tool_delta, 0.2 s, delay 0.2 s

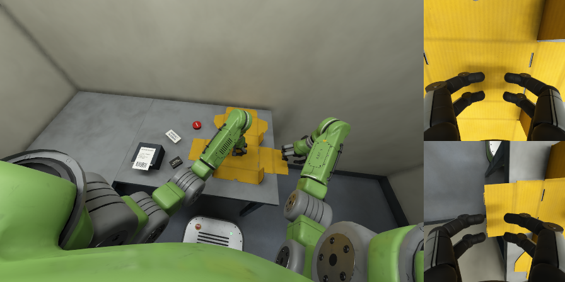R 384 690 330, -19 98 3, -97 -19 16, 30, tips 18 -23 130, 18 23 130, -18 23 130, -18 -23 131. L 105 705 376, 0 100 0, -99 0 16, 30, tips 18 23 131, 18 -23 131, -18 -23 131, -18 23 130. Base. Head 10 58. Camera 744, 0 85 53, 100 0 0

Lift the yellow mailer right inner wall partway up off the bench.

R499497513488500500501t500500501i500500500m500500500r500500500 L498500514500500500501t500501500i500500500m500500500r500500500 B500500500 E499500
